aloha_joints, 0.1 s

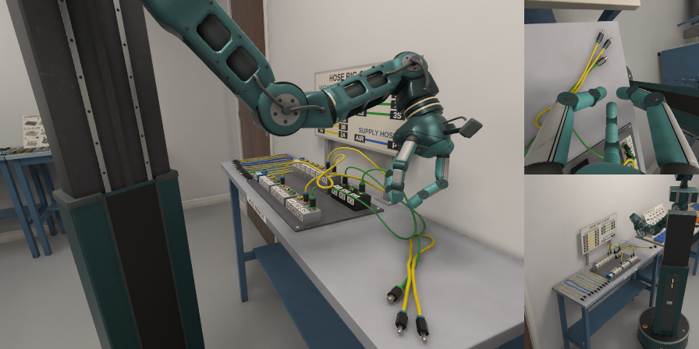R joints -54 33 75 -35 -99 -164, 402 280 1032, -9 -54 -84, -93 -25 26, 18, tips 0 -18 153, 15 9 152, -15 9 153. Torso joints 829. Base. Camera 510 -223 1230, -63 71 -30, 76 65 -6
[-0.946, 0.576, 1.309, -0.618, -1.722, -2.855, 0.12, 0.000, -0.018, 0.153, 0.015, 0.009, 0.152, -0.015, 0.009, 0.153, 0.829, 0.000, 0.000, 0.000]

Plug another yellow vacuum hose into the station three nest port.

[-0.899, 0.594, 1.104, -0.626, -1.582, -2.827, 0.13, 0.000, -0.018, 0.153, 0.015, 0.009, 0.152, -0.015, 0.008, 0.153, 0.829, 0.000, 0.000, 0.000]
